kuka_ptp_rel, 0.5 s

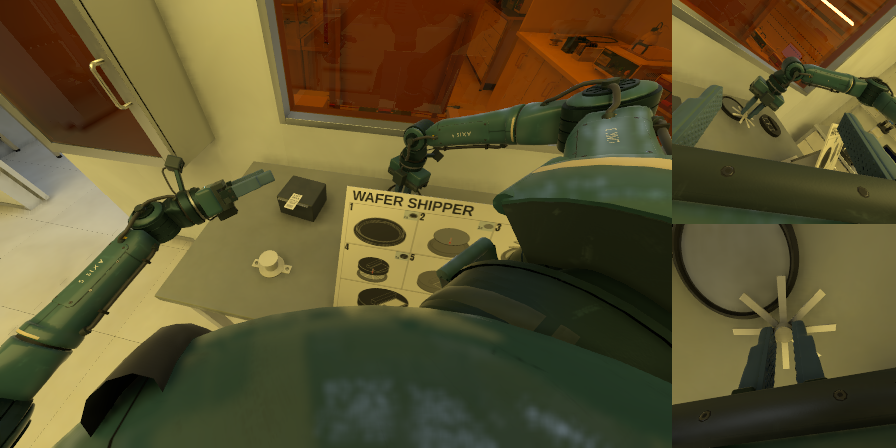R joints 92 75 -120 85 -87 62 -83, 414 -502 905, 1 1 -100, -100 -3 -1, 17. L joints 52 17 -63 77 -35 42 -58, 490 -127 1105, -3 -100 9, -84 8 54, 110. Torso joints 485. Base. Head -34 51. Camera 93 -43 1407, 53 -35 -77, -56 -83 0

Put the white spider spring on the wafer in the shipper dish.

R: PTP_REL {A1 -5.23, A2 -6.95, A3 3.32, A4 -21.17, A5 9.94, A6 1.08, A7 -23.17}
R: GRIP(14.1)
